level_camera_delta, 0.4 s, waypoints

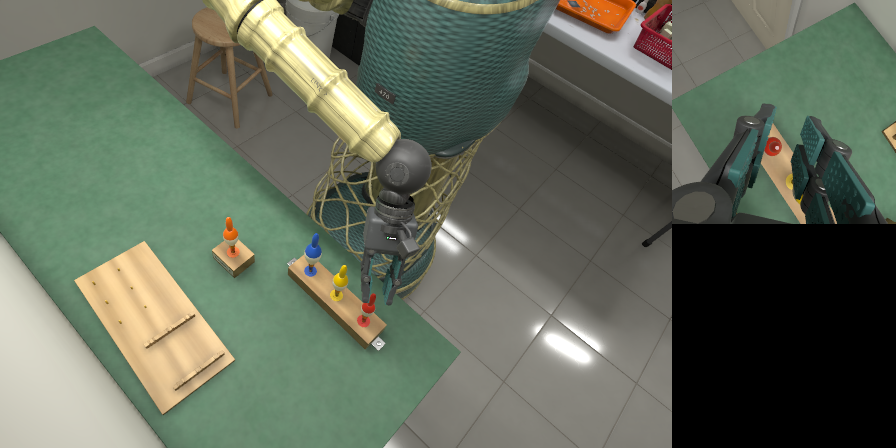R 169 731 363, -3 87 -49, -100 1 6, 28. Base. Camera 1735, 11 82 56, 99 -13 0

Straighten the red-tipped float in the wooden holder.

R500546498499500500500 B500500500
